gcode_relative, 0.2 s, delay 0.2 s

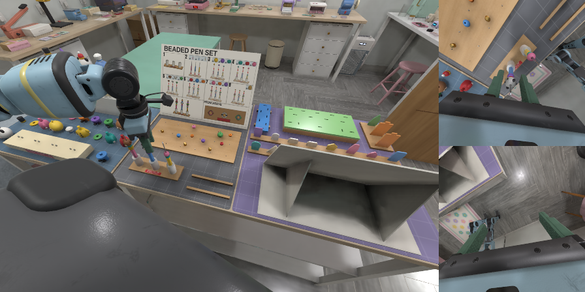R 389 -467 352, 0 0 -100, 0 -100 0, 110. L 390 405 121, -1 0 -100, -75 -66 1, 34. Base. Head 30 48. Camera 184 39 513, 58 33 -74, 50 -87 0

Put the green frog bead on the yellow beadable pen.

T2 G91 G1 X40.7 Y-17.7 Z-7.7 A0.1 B-0.4 C10.3 S33.0
